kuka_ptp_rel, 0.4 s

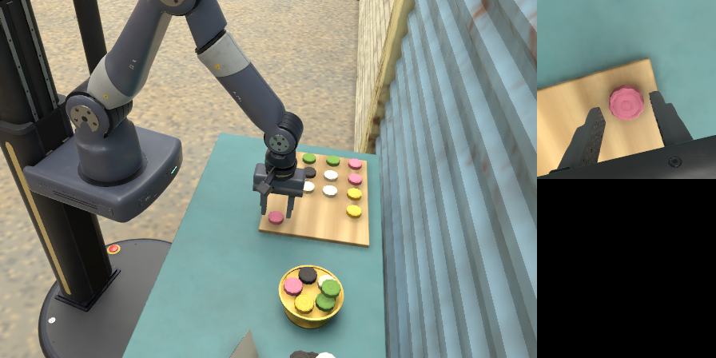R joints -6 41 97 0 42 82, 476 49 45, 0 0 -100, -97 -24 0, 48. Torso joints 490. Base. Camera 699 -669 792, -25 71 -65, 93 37 5

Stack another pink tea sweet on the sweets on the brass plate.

PTP_REL {A1 0.04, A2 1.61, A3 0.03, A4 0.01, A5 -1.65, A6 -0.05}
GRIP(42.2)
